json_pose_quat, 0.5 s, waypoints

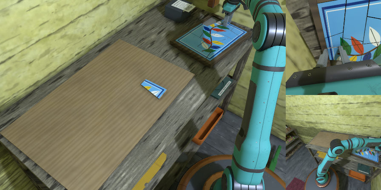R 611 -623 39, 0 0 -100, -10 100 0, 35. Camera 51 563 856, 47 -46 -76, -70 -72 0
{"arm": {"position": [0.611, -0.623, 0.039], "rotation": [0.001, -0.048, 0.999, 0.001], "gripper": 0.035}}

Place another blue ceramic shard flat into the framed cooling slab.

{"arm": {"position": [0.611, -0.623, 0.045], "gripper": 0.050}}
